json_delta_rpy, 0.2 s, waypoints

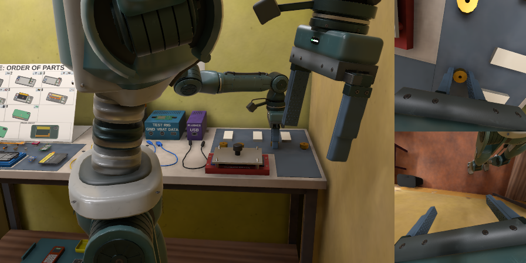R 224 -331 337, -17 2 -98, -1 100 2, 110. L 490 428 16, 0 0 -100, 28 96 0, 30. Base. Camera 1 -751 500, 18 93 -33, 98 -20 -3

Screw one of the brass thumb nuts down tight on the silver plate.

{"right": {"rotation": {"roll": 0.1, "pitch": -0.4, "yaw": -0.2}}, "left": {"position": {"x": 0.0, "y": 0.0, "z": 2.0}, "rotation": {"roll": 0.0, "pitch": 0.0, "yaw": 3.5}, "grip": 0.21}, "base": {"forward": 0.1, "left": -0.1, "turn_left": 0.0}}
